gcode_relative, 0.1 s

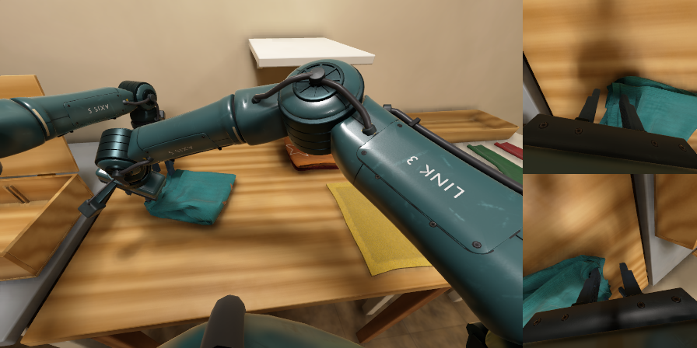R 496 235 834, 44 32 -84, 20 87 44, 35. L 604 208 820, -6 2 -100, -30 -95 0, 36. Base. Head -8 40. Camera 113 -12 1187, 76 -11 -64, -14 -99 0

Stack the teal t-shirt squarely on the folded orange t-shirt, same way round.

T1 G91 G1 X-0.7 Y0.3 Z3.7
T2 G91 G1 X0.4 Y1.7 Z4.5 A0.0 B0.0 C-0.4 S35.6
